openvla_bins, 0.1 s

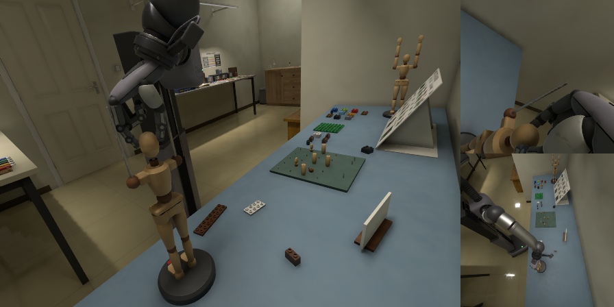R -133 -24 342, 18 91 38, -93 29 -25, 14, tips 12 21 104, 12 56 105, 6 37 53, -9 36 47. Base. Camera 1143, -12 -91 -40

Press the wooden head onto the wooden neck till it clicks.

128 130 129 128 128 128 1 129 129 127 129 127 127 128 128 128 128 128 128 128 128 128
